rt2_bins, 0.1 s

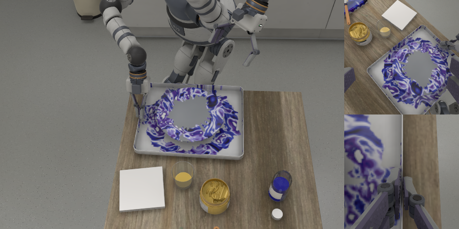R 463 213 34, 32 31 -89, 69 -72 0, 3. L 257 460 386, 58 -3 -81, 3 -100 6, 120. Camera 886 1008 1194, -35 -49 -80, -76 65 -6

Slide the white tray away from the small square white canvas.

0 119 130 128 128 128 128 255 128 128 128 128 128 128 0
